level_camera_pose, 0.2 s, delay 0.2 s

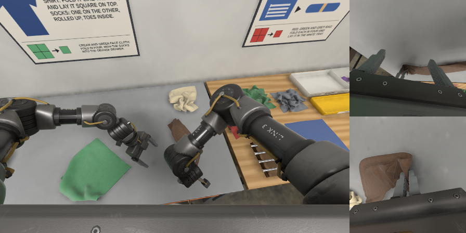R 54 721 209, 2 94 34, -34 33 -88, 7. L -116 683 262, 47 87 -17, 34 0 94, 100. Base. Head 0 54. Camera 1561, 0 81 58, 100 0 0
R513680302502594534466533412007 L471671316547587483534500594100 B500500500 E500500

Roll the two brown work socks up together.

R514679303501595530465528411007
